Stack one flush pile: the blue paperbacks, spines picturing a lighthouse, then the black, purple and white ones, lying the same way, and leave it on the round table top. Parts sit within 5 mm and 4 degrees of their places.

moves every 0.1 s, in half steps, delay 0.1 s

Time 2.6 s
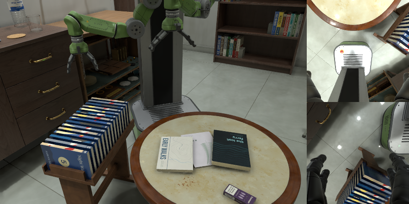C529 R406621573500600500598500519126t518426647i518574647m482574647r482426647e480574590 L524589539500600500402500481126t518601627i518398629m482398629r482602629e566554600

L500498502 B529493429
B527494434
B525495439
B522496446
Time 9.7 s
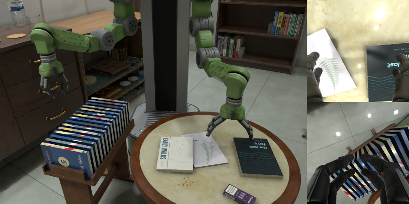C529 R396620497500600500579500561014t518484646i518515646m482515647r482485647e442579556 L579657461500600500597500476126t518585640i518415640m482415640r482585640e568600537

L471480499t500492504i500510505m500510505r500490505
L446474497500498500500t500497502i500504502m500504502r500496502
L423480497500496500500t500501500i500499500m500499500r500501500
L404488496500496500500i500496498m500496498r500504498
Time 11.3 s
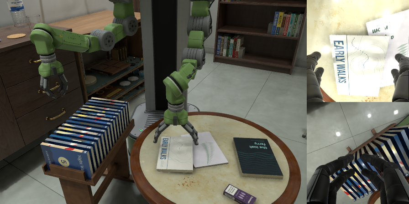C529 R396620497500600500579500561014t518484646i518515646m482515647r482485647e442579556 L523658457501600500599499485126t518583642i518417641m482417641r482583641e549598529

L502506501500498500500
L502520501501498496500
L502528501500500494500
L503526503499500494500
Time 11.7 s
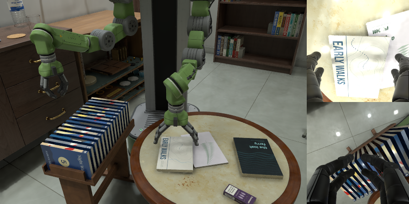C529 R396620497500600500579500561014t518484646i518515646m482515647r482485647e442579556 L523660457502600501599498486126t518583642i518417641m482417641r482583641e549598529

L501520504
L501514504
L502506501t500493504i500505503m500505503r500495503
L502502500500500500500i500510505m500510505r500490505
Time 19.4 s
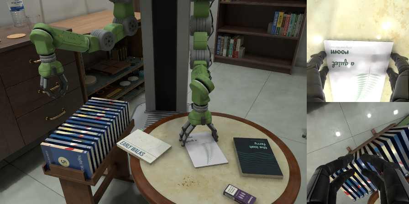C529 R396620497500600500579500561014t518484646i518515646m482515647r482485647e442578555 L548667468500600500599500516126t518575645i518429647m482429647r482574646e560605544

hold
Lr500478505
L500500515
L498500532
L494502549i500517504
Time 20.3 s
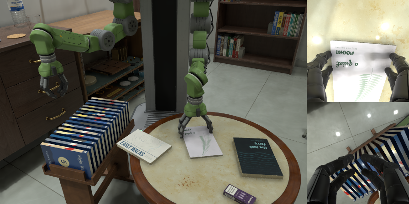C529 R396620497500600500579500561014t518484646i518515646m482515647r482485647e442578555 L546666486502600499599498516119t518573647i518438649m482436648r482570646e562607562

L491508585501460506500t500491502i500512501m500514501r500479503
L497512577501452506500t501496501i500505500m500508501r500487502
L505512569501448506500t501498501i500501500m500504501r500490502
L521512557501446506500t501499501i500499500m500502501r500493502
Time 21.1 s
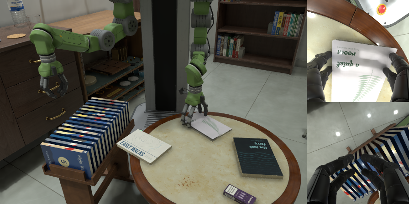C529 R396620497500600500579500561014t518484646i518515646m482515647r482485647e442578555 L553666507502600500565499576119t518574647i518438648m482434647r482565646e566607582

L551512497499446504500t500501499i500497499m500501500r500499501
L549512491497448505500m500501500
L549510490495450503500i500498500r500499501
L549510490495450503500m500501500
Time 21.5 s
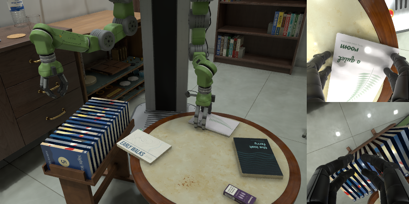C529 R396620497500600500579500561014t518484646i518515646m482515647r482485647e442579555 L562666505501600502535498594124t518576645i518436647m482433647r482568646e564607581

L549510490495450503500
L550508487496448501500t500499501
L550508487496448501500r500494502
L550506485496450501500
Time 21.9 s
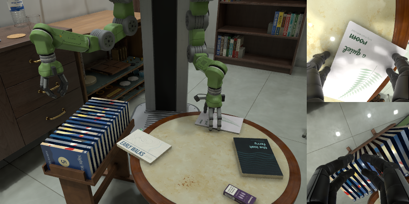C529 R396620497500600500579500561014t518484646i518515646m482515647r482485647e442579555 L573666502500600502492498600126t518579644i518435647m482430645r482573644e562608577

L550506485496450499500
L552506485496448499500t500494502i500502500m500507502r500489503
L554506484496448499500t500492503i500505501m500510503r500486504
L554506484496450499500t500491503i500506501m500511503r500485504
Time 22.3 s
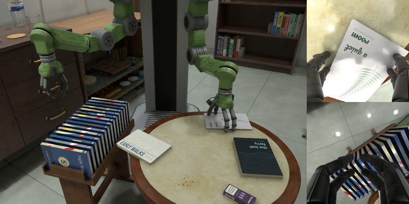C529 R396620497500600500579500561014t518484646i518515646m482515647r482485647e442578555 L584666498499600501456498590126t518578644i518436647m482430645r482574644e562609571

L554506484497454497500t500493503i500503501m500510503r500486504
L550506487497460497500t500495502i500499500m500508502r500488504
L545506489497466497500t500496502m500506502r500489504
L539506490497472497500t500496502i500497500m500505502r500490504
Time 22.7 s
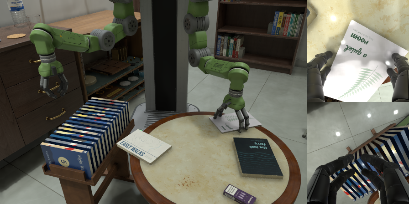C529 R396620497500600500579500561014t518484646i518515646m482515647r482485647e442578555 L593666495499600501434498575123t518577645i518439648m482431646r482574644e564609566

L531506492497480497500t500497501r500490503
L517506496497490497500t500498500i500494498m500499500r500494502
Lt500501499i500487497m500492498r500502500
Lt500503498i500483495m500487496r500506498
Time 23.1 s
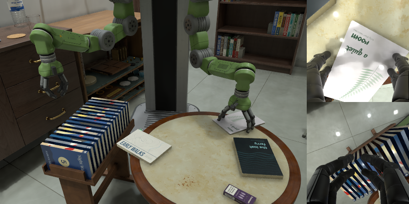C529 R396620497500600500579500561014t518484646i518515646m482515647r482485647e442578555 L597666494498600501425498566126t518579644i518434647m482431646r482575644e566609563

Li500486495m500488496r500507498
Lt500502499r500506498
Lt500501499r500504499
hold
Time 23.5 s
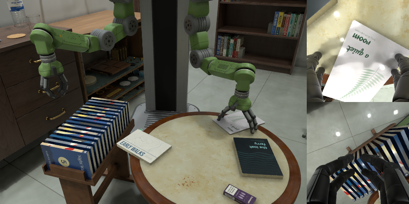C529 R396620497500600500579500561014t518484646i518515646m482515647r482485647e442578555 L598667494499600500425499566126t519583642i518419642m482419643r482583641e566609563

Lt500499500
hold
L500498502r500498500
L500484502r500498501
L500468502i500499500m500499499r500499500
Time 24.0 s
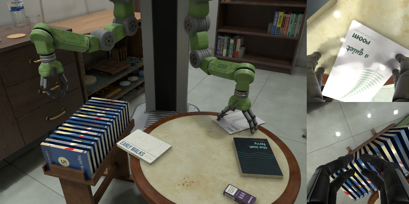C529 R396620497500600500579500561014t518484646i518515646m482515647r482485647e442578555 L598667494500600500425500566126t519583641i518418642m482418642r482584641e565609563

L500456500
L500450500t500501500
L500440500
L502432500
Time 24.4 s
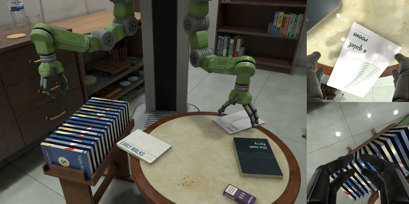C529 R396620497500600500579500561014t518484646i518515646m482515647r482485647e442578555 L597658494500600499425501566126t519582641i518417642m482418642r482583641e565608563

L500438502
L500450500
L500472500
hold
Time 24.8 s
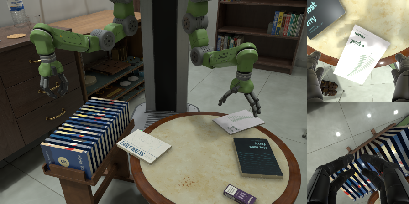C529 R396620497500600500579500561014t518484646i518515646m482515647r482485647e442578555 L597645494500600499425501566126t519583641i518417642m482417642r482583641e566605561

hold
hold
hold
B497494506
B493484517
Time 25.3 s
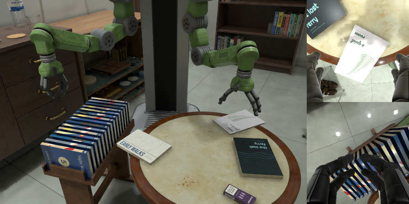C529 R396620497500600500579500561014t518484646i518515646m482515647r482485647e442578556 L597644494500600500425500566126t519583641i518417642m482417641r482583641e566605561

B488473529
B484463539
B480454548
B478448555
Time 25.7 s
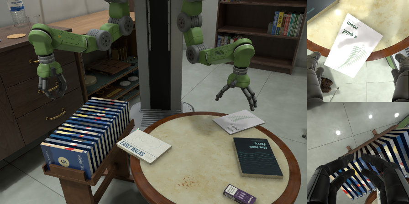C529 R395620494500600500574500567014t518484646i518515646m482515647r482485647e436579556 L596644507500600500420500560126t519583641i518417642m482417641r482583641e559605571

B477443561
L500498500 B476441563
B476441562
B477444559
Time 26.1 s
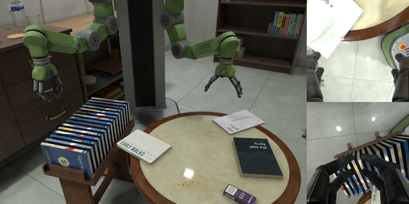C529 R393620487500600500561500580014t518484646i518515646m482515647r482485647e422578555 L588644536500600500411500545126t519583641i518417642m482417641r482583641e541605592

B479448555
B481455548
B484464538
B489475528
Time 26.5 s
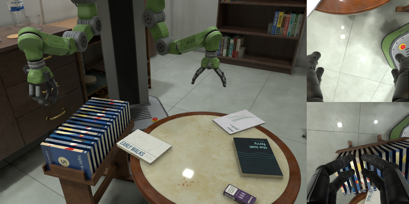C529 R391620480500600500545500589014t518484646i518515646m482515647r482485647e407578552 L574643563501600500404501528126t519583641i518417642m482417641r482583641e516605611

B494486516
hold
hold
hold
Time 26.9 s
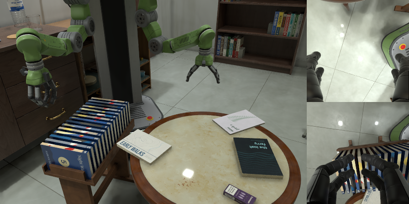C529 R391620478500600500541500591014t518484646i518515646m482515647r482485647e405578551 L571644568500600500403500524126t519583641i518417642m482417641r482583641e513605613

hold
hold
R514504505 L517500504504514493500
R533512506500498500500 L539504507511532485500
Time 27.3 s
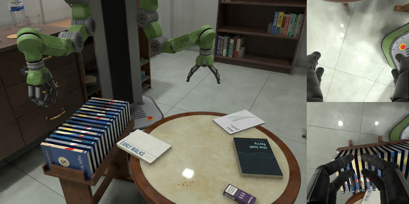C529 R391620478500600500542500591014t518484646i518515646m482515647r482485647e405579551 L572644569501600500403501525126t519583641i518417642m482417641r482583641e513605613

R549518506500496500500 L553502507515544480500
R558520508500496500500 L562500507519552477500
R562524509500494500500 L567496503522556474500
R563530511500494498500 L571490496524556473500
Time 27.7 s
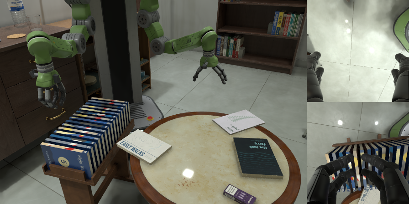C529 R401623479499600500540500592014t518484646i518515646m482515647r482485647e408582553 L582644570515598508416509553126t519583641i518417642m482417641r482583641e515605611

R562532509500494498500 L570486490524556473500
R558536510500494500500 L569484486524558473500
R550542508500494500500 L567478481526558473500
R541548506500494498500 L566474475528556472500
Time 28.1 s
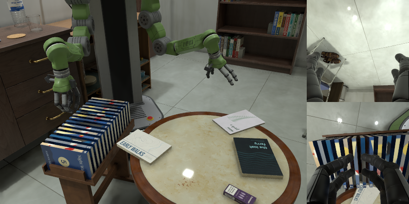C529 R414631481499600500535500594014t518484646i518515646m482515647r482485647e413586556 L599642568539591514448509585126t519583641i518417642m482417641r482583641e518605608

R526544504 L562472468528556472500
R513536503500498498500 L558468462530556472500
R505520503 L555466457530554472500
L552464452530554472500
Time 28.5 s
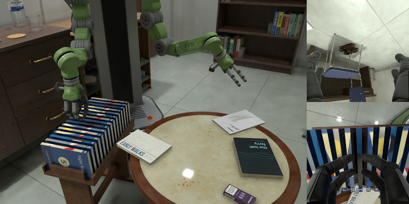C529 R421641482500600501532499595014t518484646i518515646m482515647r482485647e415591558 L615634560564576511493491599126t519583641i518417642m482417641r482583641e521604604

L548460446532552471500
L541460444534552471500
L536458439533552469500
L531456434533550467500
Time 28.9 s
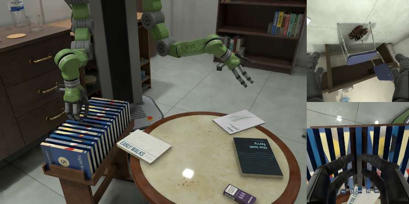C529 R421641482500600500532500595014t518484646i518515646m482515647r482485647e414592558 L625627550578562502523468592126t519583641i518417642m482417641r482583641e522604602

L525454428533548467500
L518456427533548467500
L510454425532548465500
L503454423534546462500
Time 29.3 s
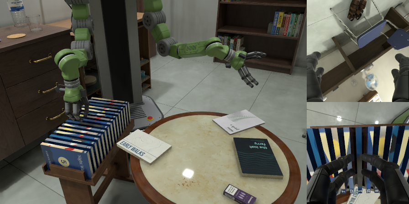C529 R421641482500600500532500595014t518484646i518515646m482515647r482485647e414592558 L631617534589544485542439567126t519583641i518417642m482417641r482583641e524603599

L496454420533544461500
L489454418531544459500
L481456418531544459500
L475456418530542457500
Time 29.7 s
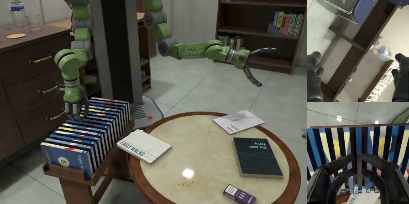C529 R421641482500600500532500595014t518484646i518515646m482515647r482485647e414592558 L631606513589522461535411530126t519583641i518417642m482417641r482583641e525602596

L467456420529540453500
L461460419529540453500
L453460421527540452500
L446462425524538450500
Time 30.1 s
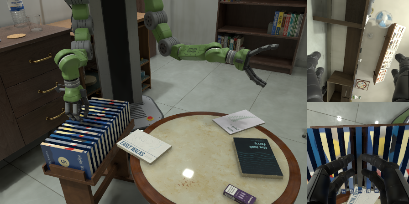C529 R421641482500600500532500595014t518484646i518515646m482515647r482485647e414592558 L623596494579505439507400500126t519583641i518417642m482417641r482583641e526601593

L440466429522536451500
L435468430520536449500
L428470436518534448500
L421472442515534447500
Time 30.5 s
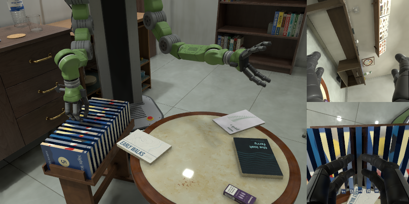C529 R421641482500600500532500595014t518484646i518515646m482515647r482485647e414592558 L612590480562493422473405487126t519583641i518417642m482417641r482583641e527595591

L413476444515534445500
L408480447512534443500
L406484454508534442500
L404486463506534443500
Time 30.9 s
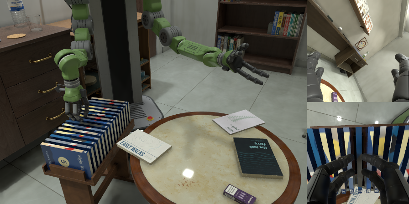C529 R421641482500600500532500595014t518484646i518515646m482515647r482485647e414592558 L591583466533480408429430490126t519583641i518417642m482417641r482583641e527585587

L401488470504534443500
L398492474502534442500
L397496483497532441500e504500484
L394498490493532442500e502498485
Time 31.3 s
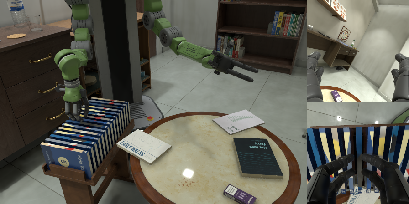C529 R421641482500600500532500595014t518484646i518515646m482515647r482485647e414592558 L571582459504476403408462505126t519583641i518417642m482417641r482583641e527586585

L394502498489534443500e502498485
L398504505488534443500
L398508512484534444500
L400510520482534445500
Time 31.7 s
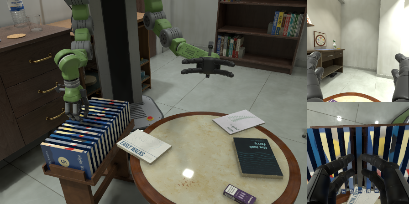C529 R421641482500600500532500595014t518484646i518515646m482515647r482485647e414592558 L545582458467475409406511531126t519583641i518417642m482417641r482583641e527586581

L404514527478534446500
L405518533474534447500
L409518540471536450500
L415522547469536452500
